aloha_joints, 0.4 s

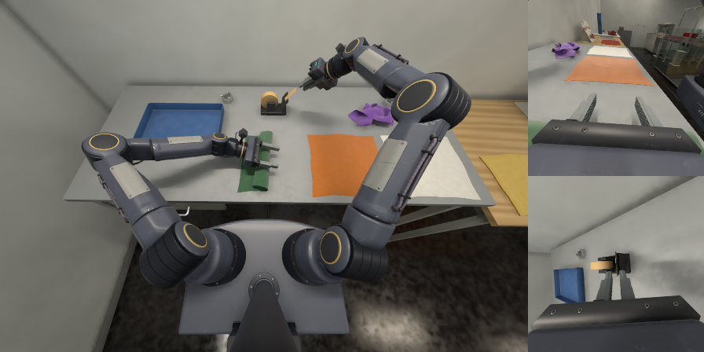R joints 9 48 10 57 12 54 -5, 696 -167 1009, 38 56 -74, 0 -80 -60, 13. L joints 38 71 52 107 12 31 67, 417 -47 904, -9 -97 -24, -100 9 0, 70. Torso joints 496. Base. Head 0 63. Camera 37 0 1489, 45 0 -89, 0 -100 0
[0.671, 1.234, 0.901, 1.874, 0.202, 0.534, 1.176, 0.64, 0.157, 0.830, 0.179, 0.999, 0.201, 0.948, -0.088, 0.12, 0.496, 0.000, 0.000, 0.000, -0.002, 1.100]

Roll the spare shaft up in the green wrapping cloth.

[0.665, 1.237, 0.901, 1.872, 0.203, 0.529, 1.176, 0.64, 0.157, 0.830, 0.179, 0.999, 0.201, 0.948, -0.088, 0.12, 0.496, 0.000, 0.000, 0.000, -0.002, 1.099]
